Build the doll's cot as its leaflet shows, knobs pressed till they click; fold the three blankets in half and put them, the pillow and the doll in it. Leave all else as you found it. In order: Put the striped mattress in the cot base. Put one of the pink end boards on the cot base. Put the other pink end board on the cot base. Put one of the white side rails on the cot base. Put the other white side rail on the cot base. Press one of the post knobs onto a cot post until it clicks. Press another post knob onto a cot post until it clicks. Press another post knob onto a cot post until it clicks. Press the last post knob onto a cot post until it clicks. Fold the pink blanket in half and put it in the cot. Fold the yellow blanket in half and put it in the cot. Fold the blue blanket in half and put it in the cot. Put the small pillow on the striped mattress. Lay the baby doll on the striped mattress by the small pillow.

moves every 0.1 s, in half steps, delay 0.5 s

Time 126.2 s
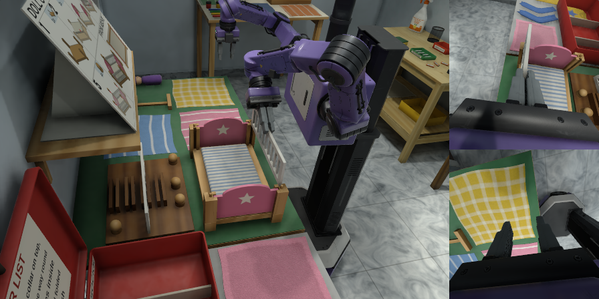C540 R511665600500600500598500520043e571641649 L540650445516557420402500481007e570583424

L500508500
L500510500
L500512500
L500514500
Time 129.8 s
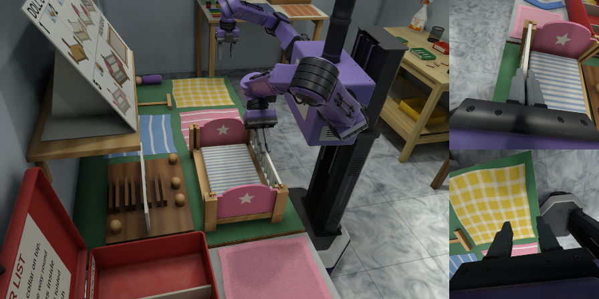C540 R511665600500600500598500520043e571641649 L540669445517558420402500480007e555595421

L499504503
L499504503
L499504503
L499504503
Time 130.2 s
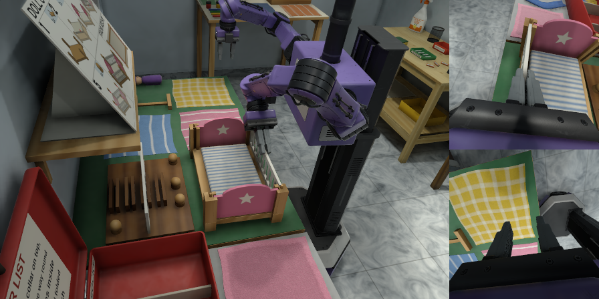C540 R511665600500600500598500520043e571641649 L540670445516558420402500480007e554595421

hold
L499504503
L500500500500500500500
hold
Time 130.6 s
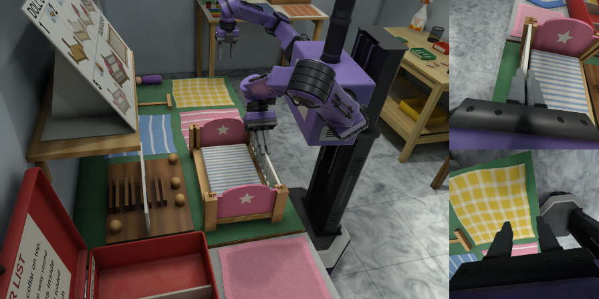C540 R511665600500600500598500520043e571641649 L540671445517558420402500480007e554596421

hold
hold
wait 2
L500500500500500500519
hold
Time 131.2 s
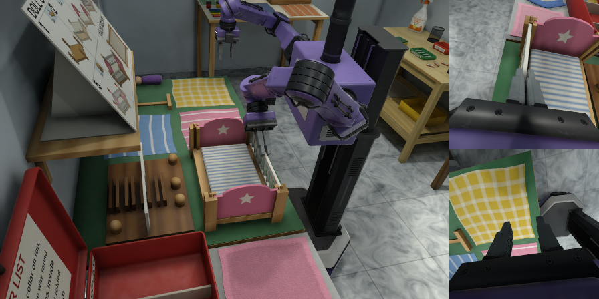C540 R511665600500600500598500520043e571641649 L540671445517557420402500480007e554596421

hold
hold
hold
hold
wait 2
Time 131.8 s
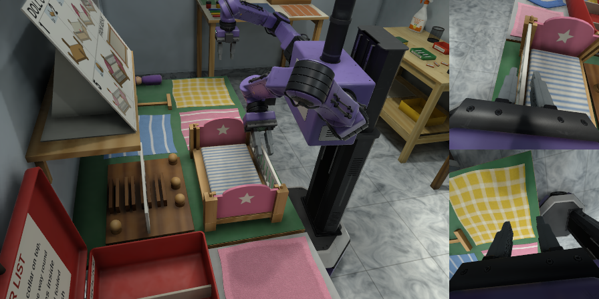C540 R511665600500600500598500520043e571641649 L540671445517557420402500480026e554596421

L500494500
L500486500
L500476500
L498470501
L491464499
L481462495
L464464491
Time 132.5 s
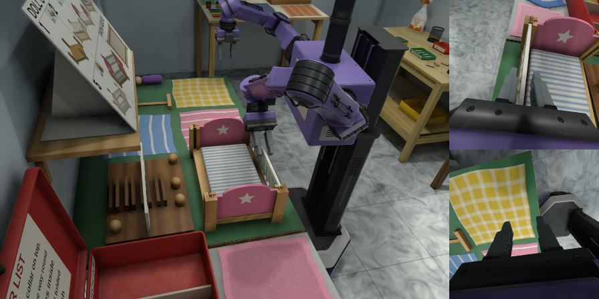C540 R511665600500600500598500520043e571641649 L540671445517557420402500480026e554595421

L449470487
L428480483
L413488478501498502500
L401494477
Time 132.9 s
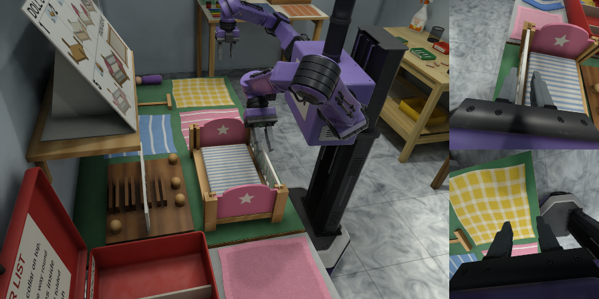C540 R511665600500600500598500520043e571641649 L539665445517558420402500480026e558591422

L394498475
L391498474
L389500473498500501500
L389500473
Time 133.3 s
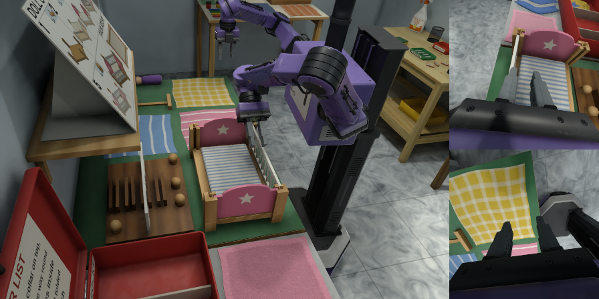C540 R511665600500600500598500520043e571641649 L528661443517558420402500479026e559589425

L391502474
L401500477500500500500
L415500479
L432500483
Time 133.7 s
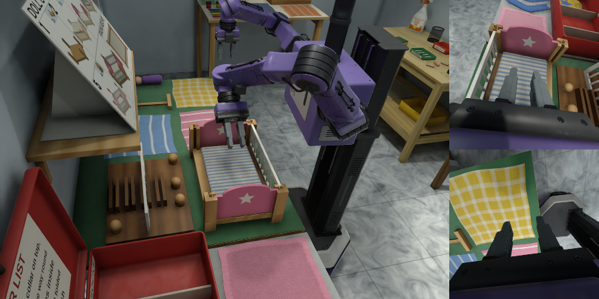C540 R511665600500600500598500520043e571641649 L511660439518558420402500478026e554591429

L449500487
L469500494
L486500497
hold
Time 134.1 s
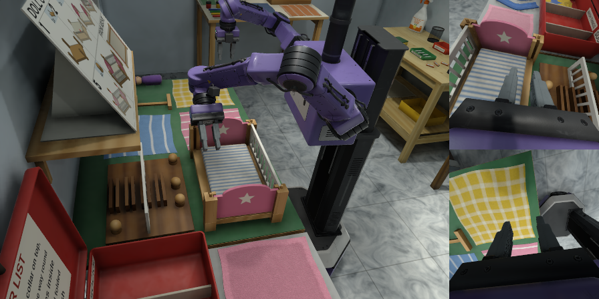C540 R511665600500600500598500520043e571641649 L494660435519558420403500477026e547595435

hold
B501500500
B509500500
B522500500
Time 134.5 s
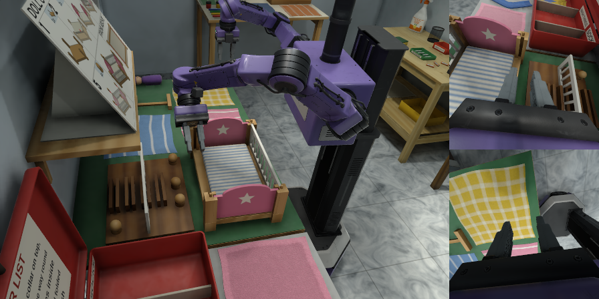C540 R511665600500600500598500520043e571641649 L487660433519558420403500477026e544597437

B531500500
B529500500
B517500499
hold
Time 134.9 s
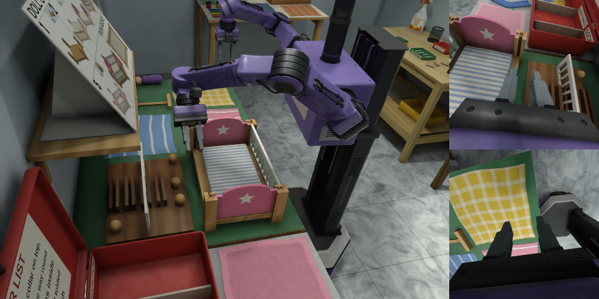C540 R509664599500600500598500520043e570641649 L486660433518558420402500478026e543597437

hold
hold
hold
hold
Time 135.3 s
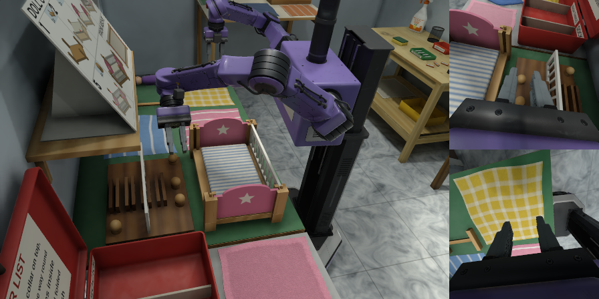C540 R497665598501600500598499520043e559641647 L473661432519558420403501478026e532597436

hold
hold
hold
hold
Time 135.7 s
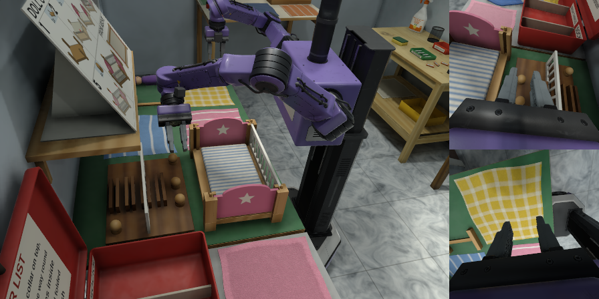C540 R499665598500600500598500520043e560641647 L475660432518558420402500478026e532597436

L495506498
L490510496
L482516493
L473524488
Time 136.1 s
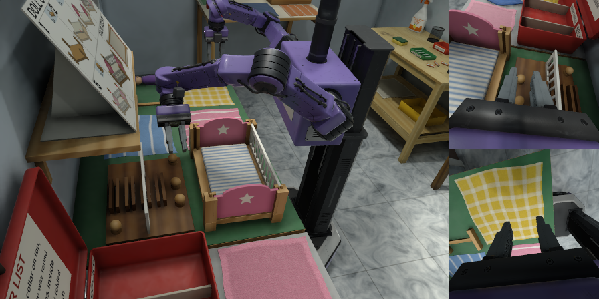C540 R499665598500600500598500520043e559641647 L475660432518558420402500478026e532597436

L465532484
L460538482
L455538482
L454534483
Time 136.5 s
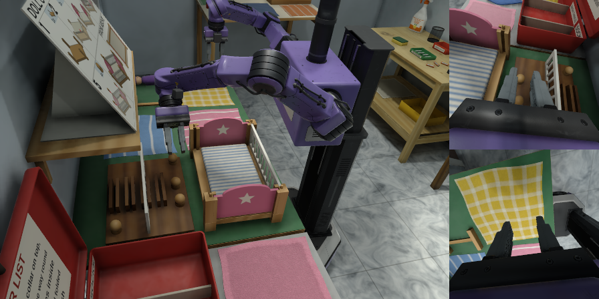C540 R499665598500600500598500520043e559641647 L474662432518558420402500478026e531599436

L456528484
L457524486498500501500
L460518487
L459514491
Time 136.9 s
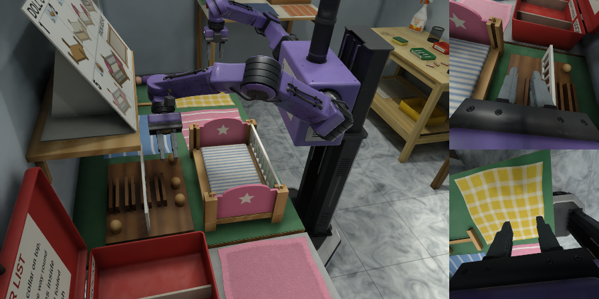C540 R499665598500600500598500520043e559641647 L467667429519558420403500478026e526604437

L461508490
L462506492
L466506492
L471506493
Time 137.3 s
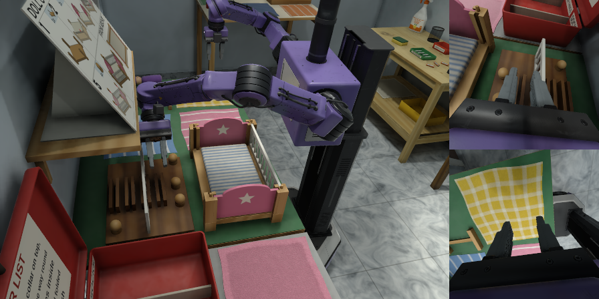C540 R499665598500600500598500520043e559641647 L460672427519557420403500477026e522611440

L476504495
L483502496
L490500498
hold
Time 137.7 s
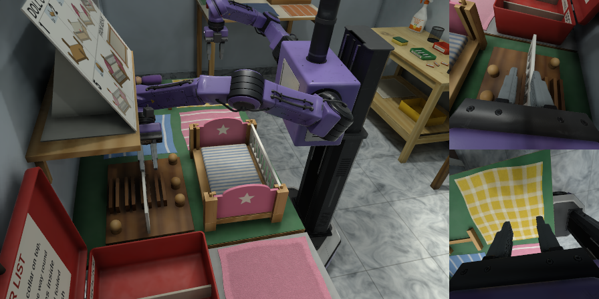C540 R499665598500600500598500520043e559641647 L453673425519557420403500477026e519616443

hold
hold
L500504500
L500508500
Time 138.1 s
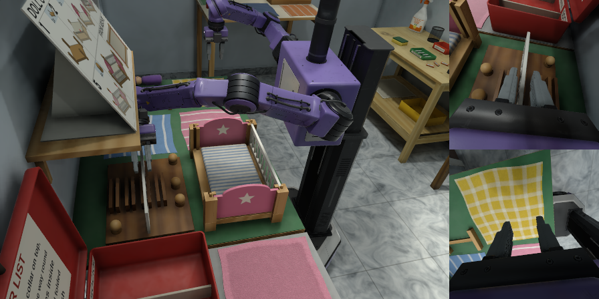C540 R499665598500600500598500520043e559641647 L450674425519557420403500477026e518619445

L500514500
L500518500
L500520500502500499500
L500520500
L500518500
L500514500
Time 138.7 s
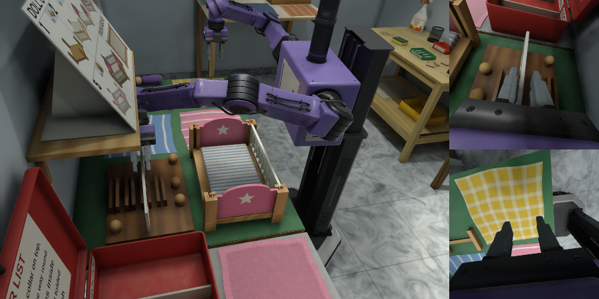C540 R499665598500600500598500520043e559641647 L450675425518557420403500477026e517620445

L500508500
hold
hold
hold
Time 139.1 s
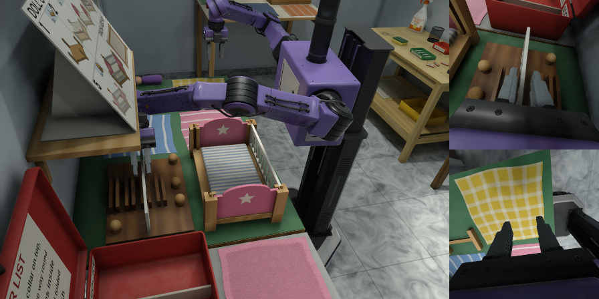C540 R499665598500600500598500520043e559641647 L450678425519557420403500477026e517622445

L502500499501500502474
hold
L502500499
hold
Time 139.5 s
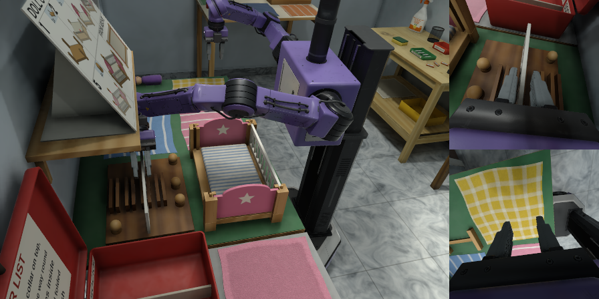C540 R499665598500600500598500520043e559641647 L450679425519558420403500477026e517623445

hold
hold
L500500500500498500500
hold
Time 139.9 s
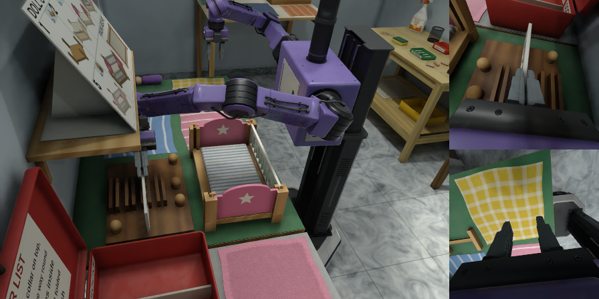C540 R499665598500600500598500520043e559641647 L450679425518558420403500477007e517622444

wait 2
L500496500
L500492500
L500484500
L500478500498502501500
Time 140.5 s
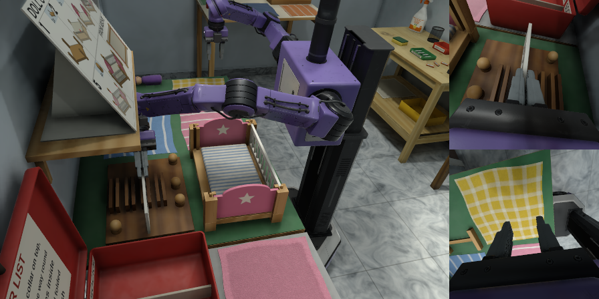C540 R499665598500600500598500520043e559641647 L450679425519558421403500477007e517622445

L500476500
L502476499
L499476498
L500476500
L500478500
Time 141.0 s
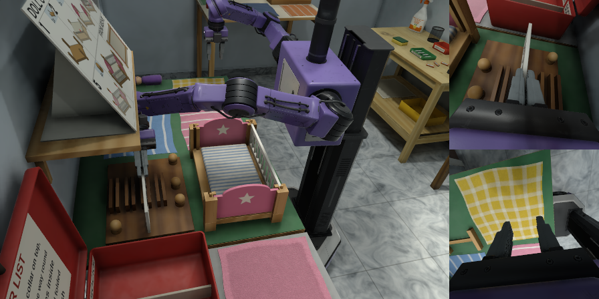C540 R499665598500600500598500520043e559641647 L450677425518558420403500477007e517621445

L500484500
L500490500
hold
hold
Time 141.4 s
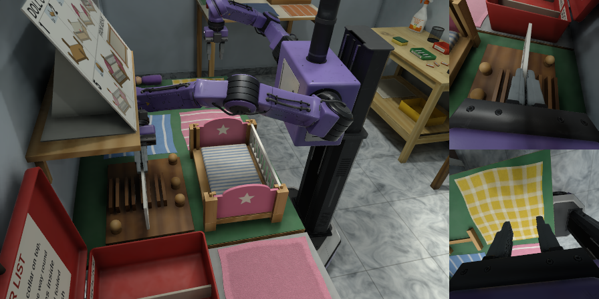C540 R499665598500600500598500520043e559641647 L450673424518557420403500477007e518619445

hold
L505498502
L510496502
L517494504
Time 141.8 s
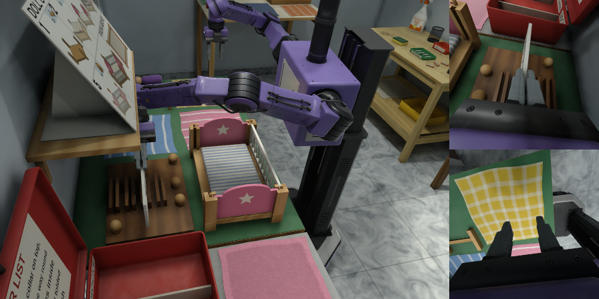C540 R499665598500600500598500520043e559641647 L450671424518557420403500478007e518618445

L524490505
L534488508502498499500
L539486510
L544484512
L547480513
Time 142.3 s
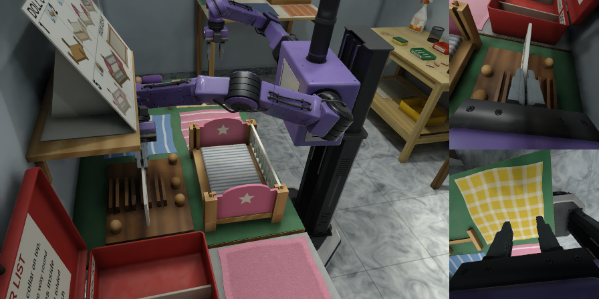C540 R499665598500600500598500520043e559641647 L452671425518557420403499478007e519616444

L549472514
L549466514499500498500
L547456513
L545448514499502498500
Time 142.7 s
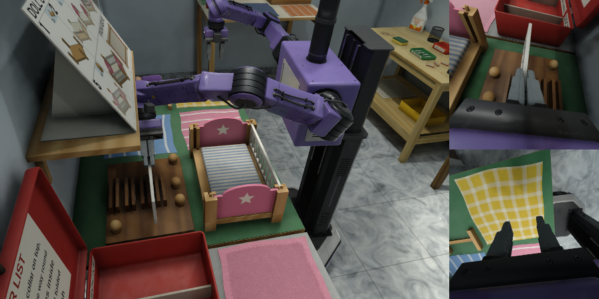C540 R499665598500600500598500520043e559641647 L457669426518558420403500477007e522611441

L544440512
L542434513500502500500
L542434513500502500500
L542436513
